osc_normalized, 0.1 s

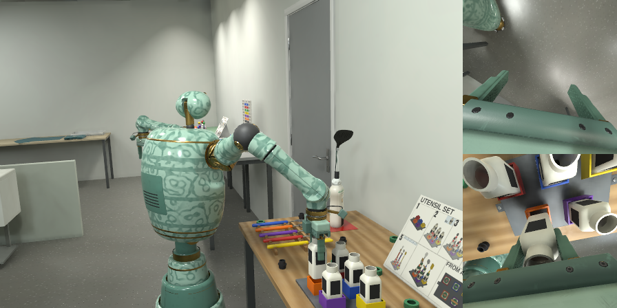R 52 -709 942, 0 0 -100, -50 -87 0, 49. L 195 677 1096, 0 0 -100, 0 100 0, 110. Base. Camera -991 -1540 1502, 63 76 -16, 76 -65 -5

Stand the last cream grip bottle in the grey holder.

[0.001, -0.001, -0.038, 0.000, 0.000, 0.000, 0.28, 0.000, 0.000, 0.000, 0.000, 0.000, 0.000, -1.00, 0.000, 0.000, 0.000]
